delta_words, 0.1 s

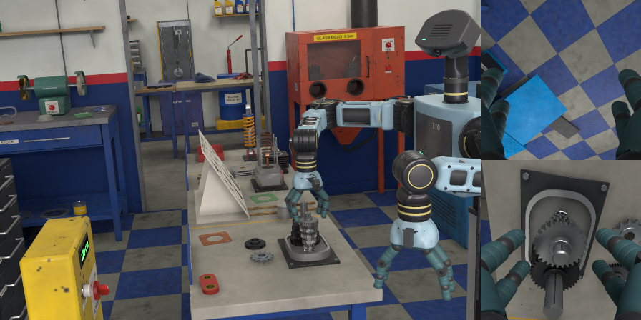R 160 581 1650, 0 100 0, -97 0 -24, 66, tips 18 -41 131, 19 41 131, -19 42 132, -19 -41 131. L 295 516 1033, 0 100 0, 87 0 -49, 110, tips 19 63 131, 19 -63 131, -19 -63 131, -19 63 131. Base. Camera 1517, -2 24 97, 100 7 0

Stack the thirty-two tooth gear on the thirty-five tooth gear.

R left 2 up 48 away 2 tipaway 0 open 1t500500500i500501500m500500500r500500500 L right 0 tipaway 0 open 1t500501501i500499500m500500500r500501500 B500500500
